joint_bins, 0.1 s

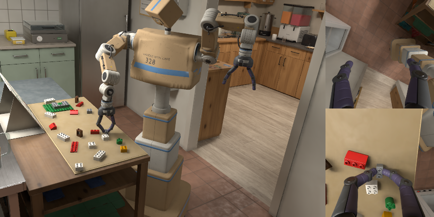R joints 87 -1 -121 50 -63 16 10, 474 -142 33, 0 -1 -100, -72 69 -1, 9, tips 0 -14 145, 0 12 146. L joints 138 -2 94 94 84 47 -93, 300 502 383, 0 0 -100, 0 -100 0, 126, tips 0 75 146, 0 -74 147. Torso joints 594. Base. Camera 1815 643 831, -87 -30 -38, -36 93 9

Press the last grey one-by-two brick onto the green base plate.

128 128 128 128 128 128 128 0 128 128 128 128 128 128 128 128 128 128 128 128 128 255 128 128 128 128 128 128 128 128 128 128
